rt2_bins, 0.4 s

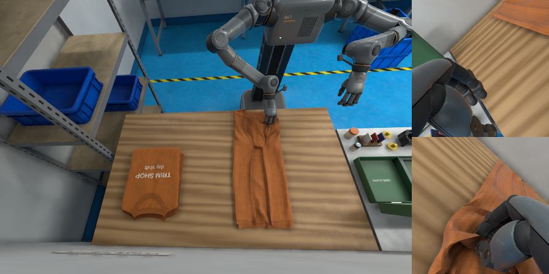R 522 -137 18, 13 0 -99, 99 1 13, 0, tips 17 49 118, 25 60 124, 6 59 124, -13 54 121. L 514 173 191, -1 -1 -100, -99 17 0, 40, tips 17 -18 123, 26 -75 124, 6 -75 124, -15 -75 121. Base. Camera 1134 -424 957, -48 -8 -87, -2 100 -8

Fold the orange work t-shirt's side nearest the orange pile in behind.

0 127 127 131 127 124 126 255 128 128 128 128 128 128 128 128 128 128 128 128 128 128 128 128 128 128 149 128 128 128 128 128 128 128 128 128 128 128 128 128 128 128
